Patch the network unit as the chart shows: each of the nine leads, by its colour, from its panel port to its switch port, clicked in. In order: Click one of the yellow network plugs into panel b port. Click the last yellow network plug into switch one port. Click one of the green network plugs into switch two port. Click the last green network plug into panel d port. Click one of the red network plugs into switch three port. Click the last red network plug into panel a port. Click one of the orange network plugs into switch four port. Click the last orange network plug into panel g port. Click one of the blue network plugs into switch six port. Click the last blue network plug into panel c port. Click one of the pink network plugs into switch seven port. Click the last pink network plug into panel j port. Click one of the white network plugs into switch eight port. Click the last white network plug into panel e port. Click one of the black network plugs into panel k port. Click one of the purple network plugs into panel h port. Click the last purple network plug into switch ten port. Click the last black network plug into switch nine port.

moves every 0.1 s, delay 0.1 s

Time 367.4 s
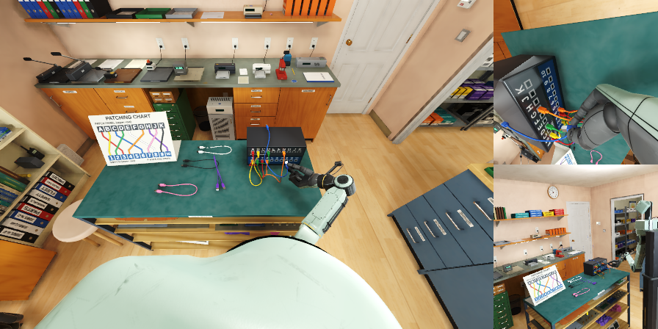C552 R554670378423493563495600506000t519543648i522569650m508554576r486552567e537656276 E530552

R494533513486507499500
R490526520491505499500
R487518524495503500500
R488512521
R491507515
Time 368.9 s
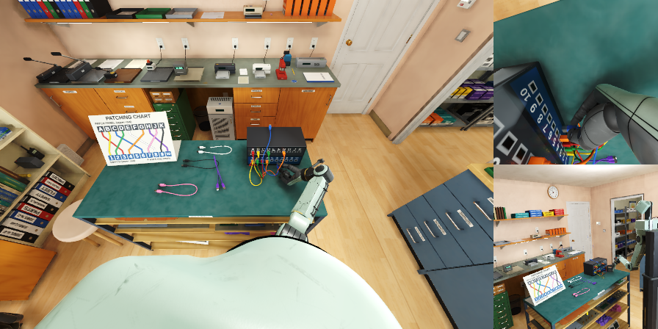C552 R547689395430512570497598481000t519543648i521569650m508554576r486551568e536652287 E530552

R500503510
R500502507499500500500t501509498i501490497
R500500505i501490497
R499500504
R500500503
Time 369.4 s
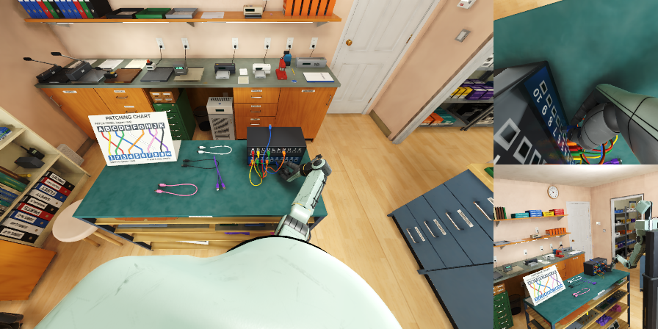C552 R547691400429515569498597478000t519543649i521569651m508554576r486552567e538649292 E530552

R500500503502501500500
R499500503503501500500
R499500504t501510497i502489496
R499499505t502512496i503487495
Rt502514495i503485494
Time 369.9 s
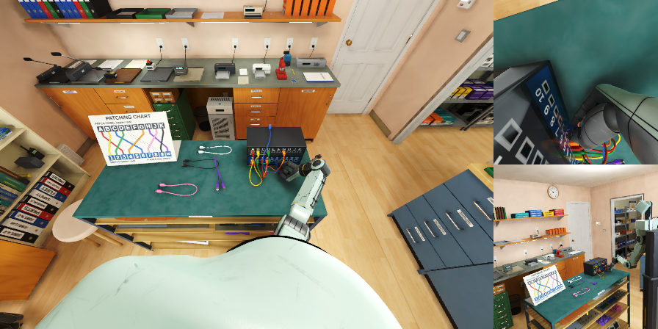C552 R547691401430513570498598480000t518544649i521569651m508554576r486552567e537649292 E530552

Rt503515495i503482494
Rt503516494i503480492
Rt503518494i503478492
hold
R499500503i503479492
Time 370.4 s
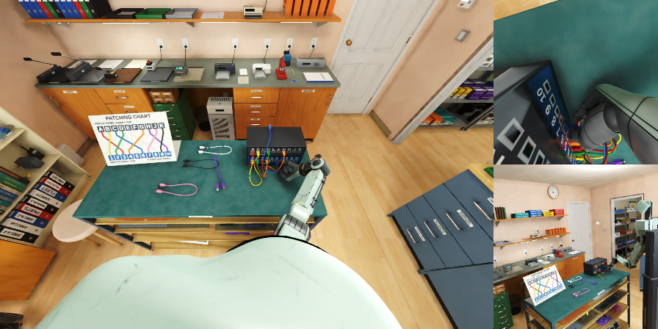C552 R547691402430513570498598480000t518545648i522570651m508554576r486552567e537649293 E530552

R499501504
R498500505
R498499506
hold
hold
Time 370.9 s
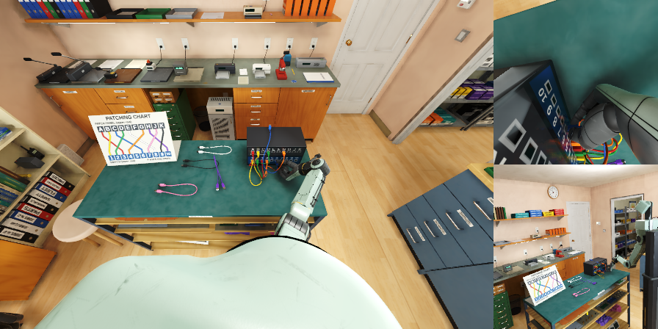C552 R547691402430513570498598480000t518545648i522570651m508554576r486552567e538648293 E530552

hold
R499500502t505518494
R499500500
R499500500
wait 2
Rt502509497i501489496
Rt499500500i500499500
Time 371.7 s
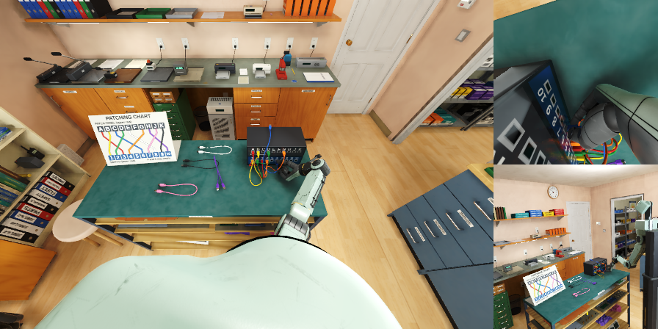C552 R547691402430513570498598480000t519545648i522570651m508554576r486552567e538648293 E530552

Rt500499500i500501500
hold
Rt501500500i500501500
Rt501499500
Rt501495500i500505500m500500501r500500501
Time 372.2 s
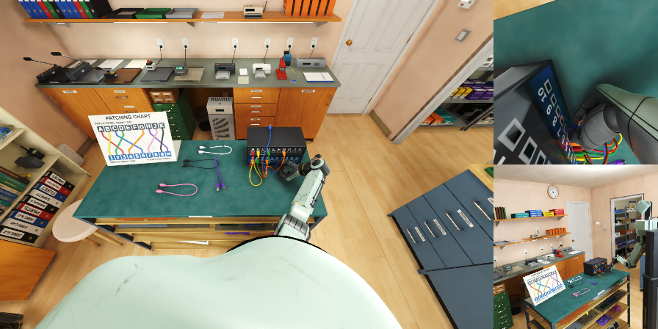C552 R547691402430513570498598480001t518543648i522572651m508554576r486552567e538648293 E530552

Rt501493500i499506499m500500502r500498505
Ri499504499m500499508r500499506
Rt500498500i499500499m500499505r500499506
Rm500499508r500499506
Rm500500507r500498505
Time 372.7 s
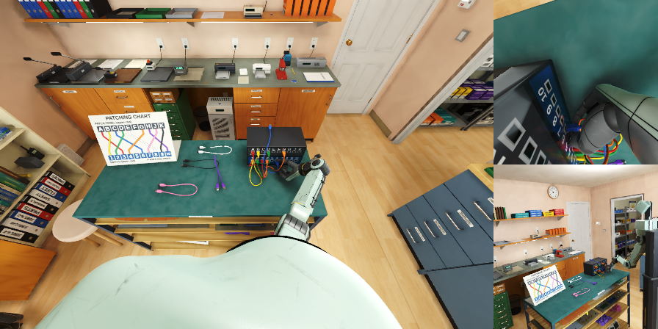C552 R547691402430513570498598480009t519536648i521577650m508553582r486551573e538648293 E530552

R500500499501500499500i500499500r500498504
R499500498
R499499497501500499500m500500501
R499499497502500499500
R499499497
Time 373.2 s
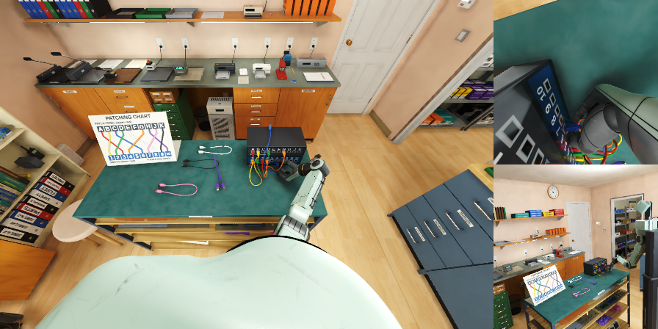C552 R546691401430513570500598481008t519537648i521576650m508552589r486548579e537649291 E530552

hold
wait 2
Rt500502500i500498500
Rt500504500i500496500
hold
Rt500504500i500501500
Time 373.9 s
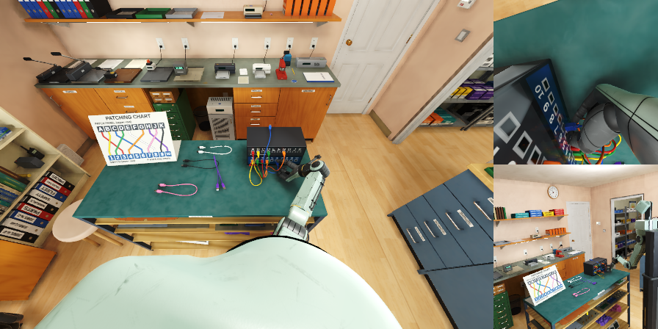C552 R546691401430513571500598483006t519538648i521574650m508552589r486548579e536650290 E530552

Rt500503500
Rt500503500
Rt500503500
Rt500503500
Rt500503500
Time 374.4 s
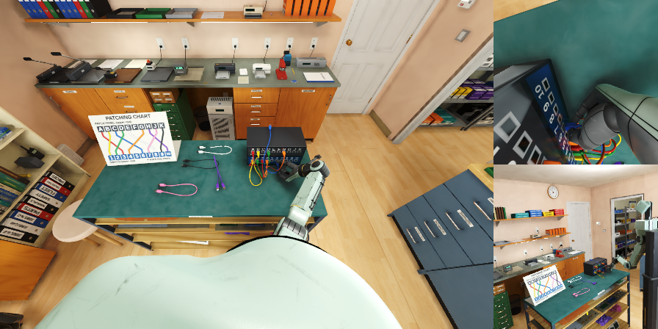C552 R546691401430512571500598483001t519544648i521575650m508552589r486548579e536650290 E530552

Rt500504500
Rt500499500i500499500
Rt501511496i501488496m500500498r500501499
Rt503523490i504476491m500500496r500500497
Rt504531486i506469487r500500496
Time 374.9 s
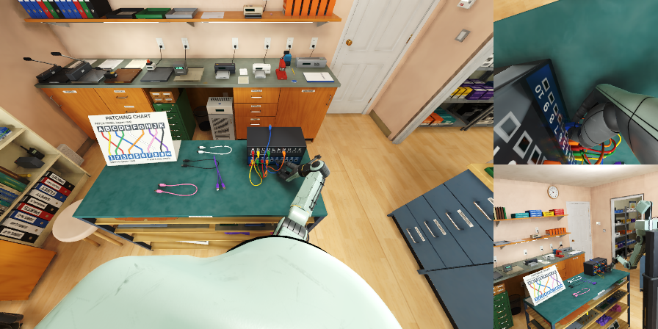C552 R546691401430512571500598483000t519546648i521574650m508552589r486548579e536650290 E530552

Rm500500496
Rm500500496r500500497
Rt504530486m500500496r500500497
Rm500500496r500501497
R500500500m500500496r500501497
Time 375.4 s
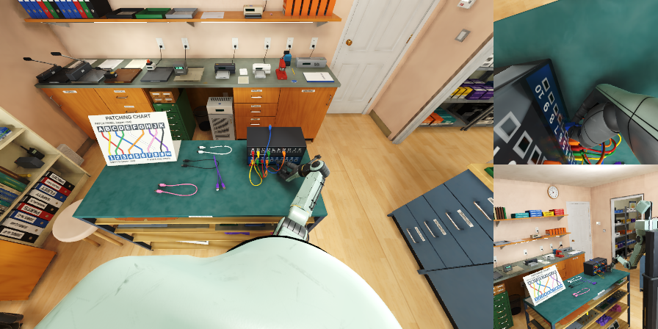C552 R546691401430512571500598483000t519548648i521572649m508553582r486548574e536650290 E530552

R500500501499500500500
R500499503496500500500m500500497r500501497
R499498506494500499500
R499498507494500499500m500501498r500501498
R498498508494503500500
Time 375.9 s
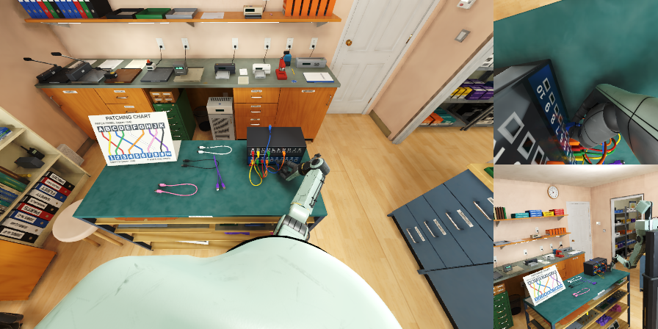C552 R546691402430516570500597478000t518548647i521572649m508553577r486550569e537649293 E530552

R495499509495507500500t507528487m500501499r500502499
R495499510495505499500t507529487i506469486
R499499510494497500500
R502498511494491501500
R503498511496490502500
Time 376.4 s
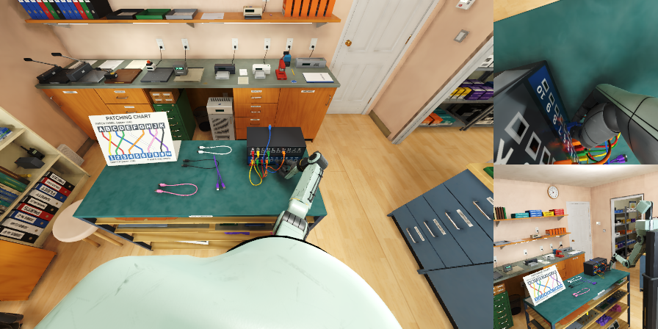C552 R546690404433524570499594467000t516550647i521574650m508554576r486552568e538646298 E530552

hold
R498500507501503498500
R495501505502509497500
R493501505502511497500
R495500506
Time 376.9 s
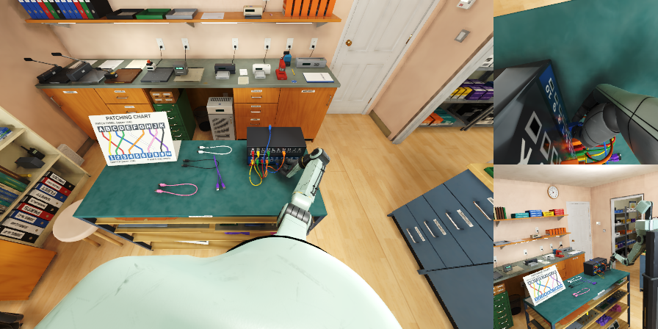C552 R546690404431526568500593464000t513552646i521575650m508554576r486552568e539644300 E530552

R498500507501497501500
R501500509499491502500
R503501509499489502500
R501501508
R498500506501503498500
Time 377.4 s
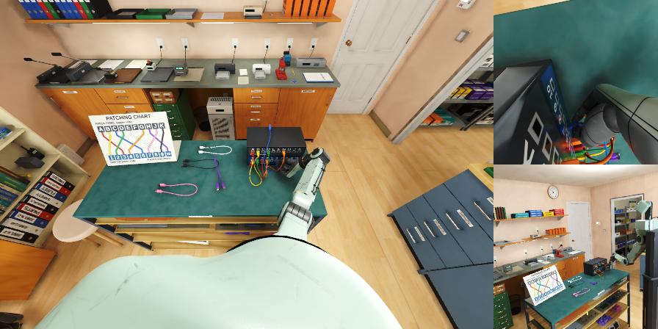C552 R547690404427525563500593463000t513552646i521575650m508554576r486552568e541640303 E530552

R495500505502509497500
R493500505502511497500
hold
R498500507501497500500
R500501508500494501500
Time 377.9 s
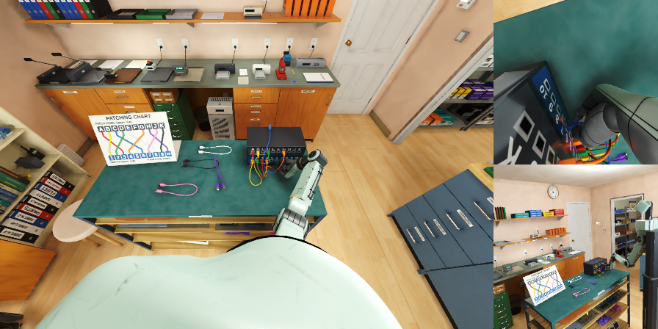C552 R546690404435527571499593464000t513552646i521575650m508554576r486552568e537646298 E530552

R499501508500496501500
hold
hold
R498500507500500499500
R498499507499501499500
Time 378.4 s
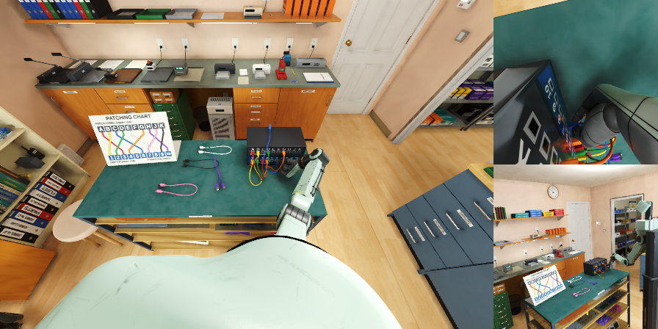C552 R546690404430526567500593464000t513552646i521575650m508554576r486552568e539643301 E530552

R497499507499503499500
R496499507500504499500
R497500507500501500500
R499501508498496500500
R501500509497492501500
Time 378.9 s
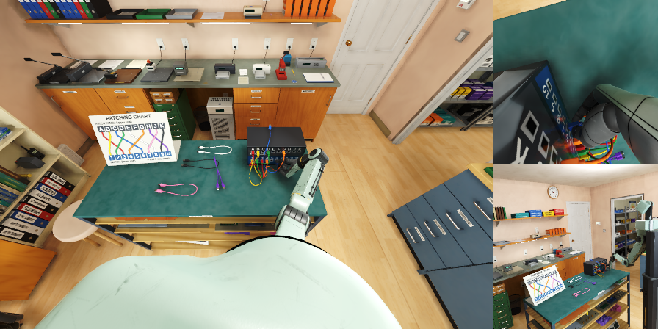C552 R546690404433528568499592462000t513552646i521575650m508554576r486552568e538644300 E530552

R502499509497492502500
R499499507499499500500
R496499506502507497500
R494500505503510496500
R493502505503509497500
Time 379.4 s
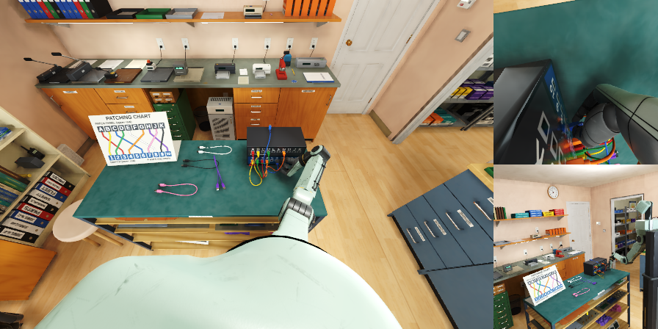C552 R546690404430530565500591458000t512553645i521575650m508554576r486552568e540640303 E530552

R496502506501502500500
R499501508499494502500
R500500508500494501500
R499500507
hold
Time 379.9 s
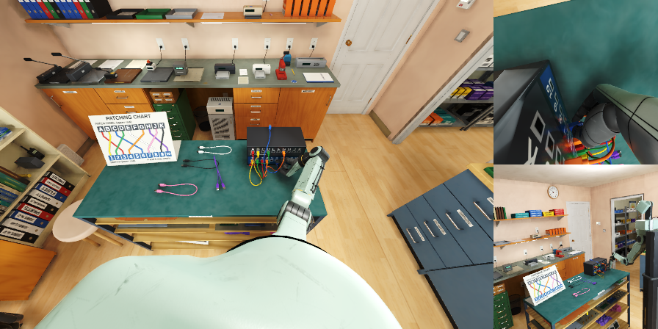C552 R546690404431529566500591459000t512553645i521575650m508554576r486552568e540641302 E530552

hold
R498500507
R498500507503500499500
R497500507505503499500
R496500507505504499500
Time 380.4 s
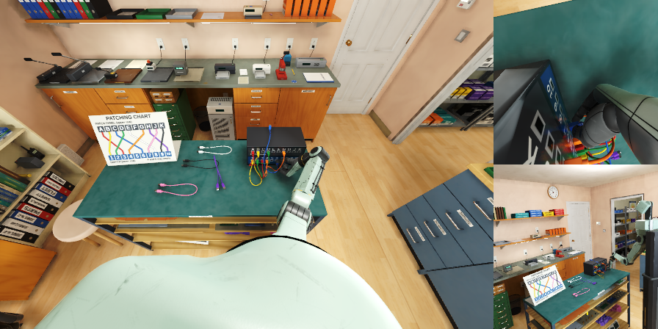C552 R546690404431529566500592460000t512553645i521575650m508554576r486552568e539642302 E530552

R497501507504501499500
R499501508503496500500
R501501509502492501500
R502500510502491502500
R500499508502498500500
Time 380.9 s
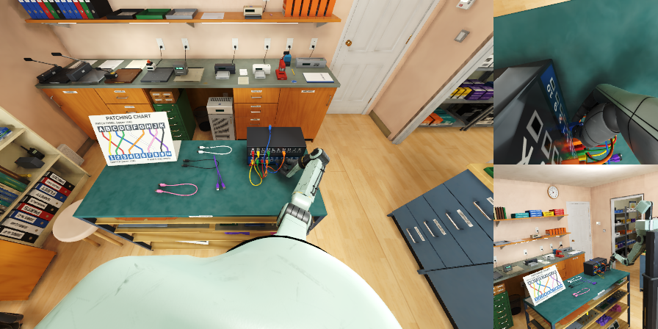C552 R547690405428525565501594465000t512553645i521575650m508554576r486552568e540642302 E530552

R496499506503508498500
R493500505504512497500
R493502505503511498500
R496501507501502499500
R499500509500494501500
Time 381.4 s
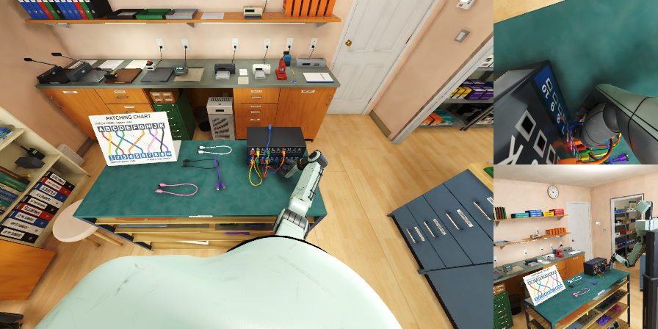C552 R546690405435524573499595468000t512553645i521575650m508554576r486552568e536647297 E530552

R500500509500494501500
hold
hold
R498500508500500500500
R498499508
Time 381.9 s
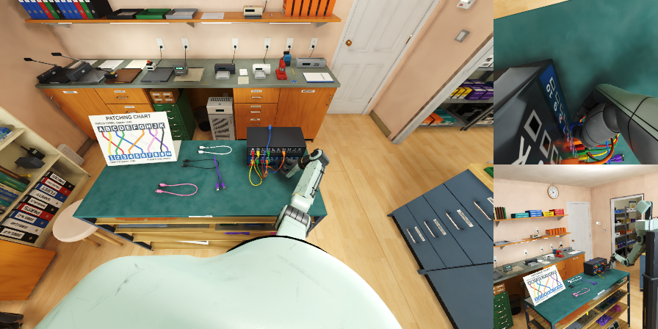C552 R546690405431524568500594467000t512553645i521575650m508554576r486552568e539644300 E530552

R497499508500503499500
R496499507500505498500
R497500507500501499500
R499501509499496501500
R502500509497492502500
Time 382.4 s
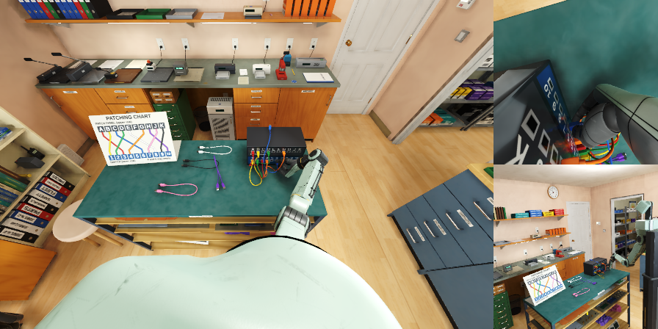C552 R546690405433526569500593465000t512553645i521575650m508554576r486552568e538644300 E530552

R503499509497491501500
R500498508499498499500
R496498506502507497500
R494500504504512497500
R493501505503511498500
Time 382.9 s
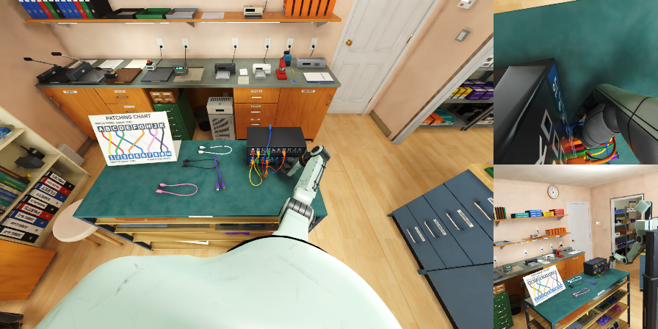C552 R546690405429528565501592461000t511554645i521575650m508554576r486552568e540640303 E530552

R496501506501502499500
R500500508500494501500
R501500508500494501500
hold
hold
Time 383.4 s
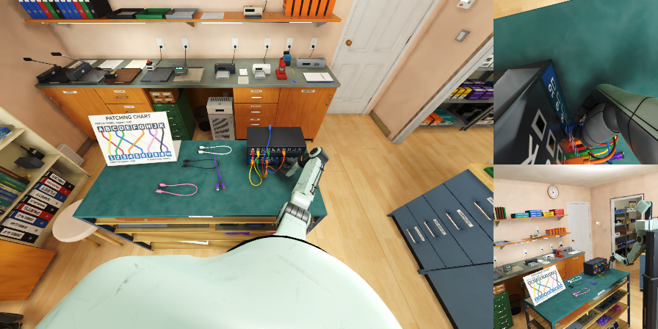C552 R546690405431527567500592462000t511553645i521575650m508554576r486552568e539642302 E530552

R498499506501500500500
hold
R498500507
hold
hold
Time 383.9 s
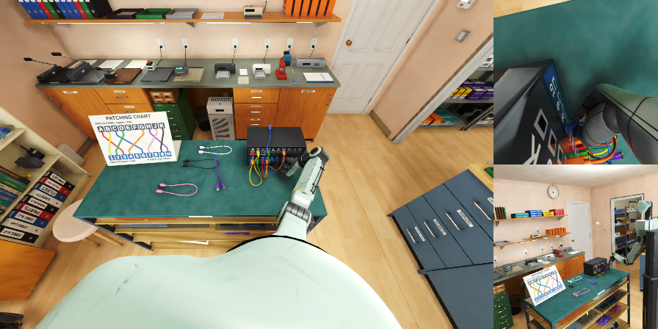C552 R546690405431527567500592462000t512553645i521575650m508554576r486552568e540641302 E530552

hold
hold
R499500504504500500500
R499501501508500500500
R500502498509500500500
R500502496508500500500
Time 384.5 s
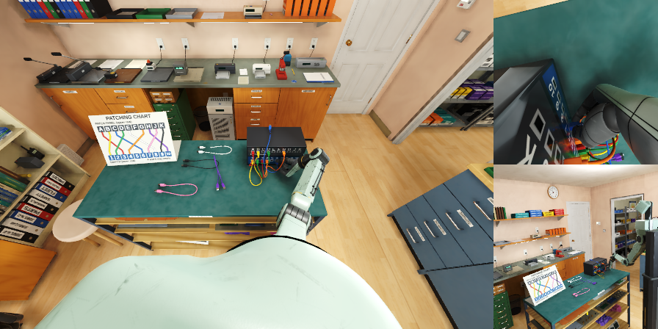C552 R546690405430524568500594467000t512553645i521575650m508554576r486552568e539644300 E530552

R500500497505500500500
R500499499502500500500t509527487
hold
R501500499
hold
hold
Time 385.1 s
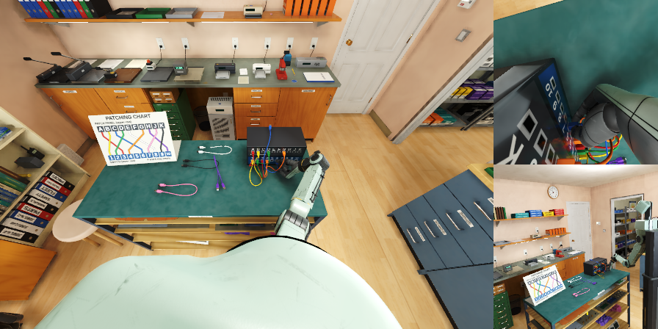C552 R546690404430519569500597474000t514551646i521574650m508554576r486552568e538646296 E530552

Rt504514495i502483495
Rt500500501i500499500
Rt500499500i500501500
hold
Rt501500499i500500499
Rt501500499i500500499
Rt501497500i500503500
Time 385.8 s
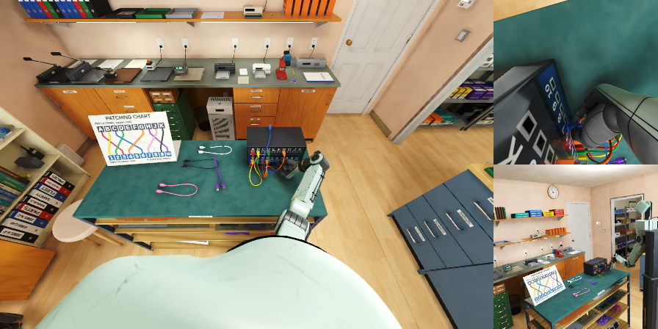C552 R547690404430519569500597474000t513549647i521577650m508554576r486552568e538646296 E530552

hold
hold
Rt502494501i499500500m500499506r500498505
R502499498t504492501i500499500m500499507r500497508
R506498494t504493501i500498500m500500507r500497508
R510497489t503496501i500497500m500501505r500499506
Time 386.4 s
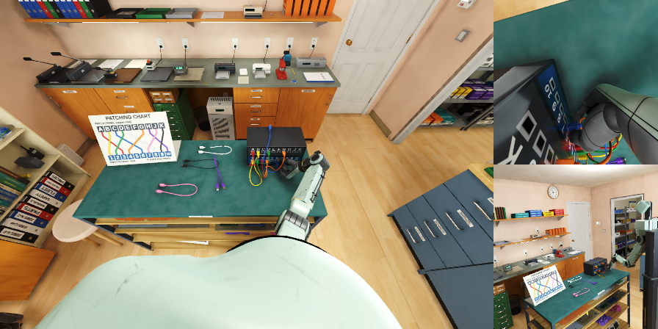C552 R547690403430519569500597474005t516541647i521579650m508553581r486550572e538646295 E530552

R514496485m499501504
R516495484t501499501i500498500r500500502
R516496484m500500502
R514497486m500500502r500500501
R511497489
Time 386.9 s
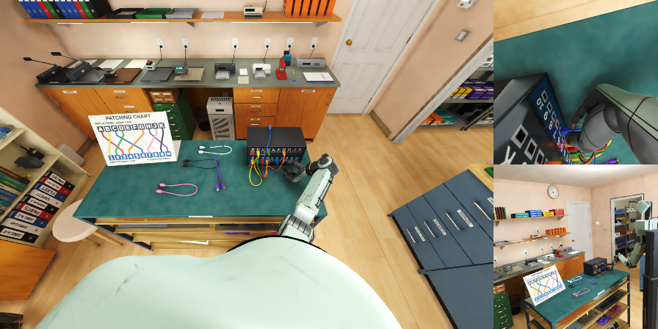C552 R554688396431519570500597474009t519537649i521576650m508554587r486549579e540648291 E530552

R507498493m500499502
hold
hold
hold
R503498492
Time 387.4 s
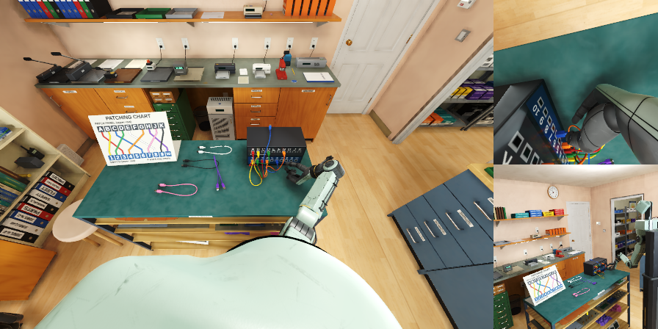C552 R558687392430519569500597474008t519537649i521576650m508553589r486549579e542649289 E530552

R506496483
R509495474
R510493470500500499500
R509489473499500494500
R505487482498499490500
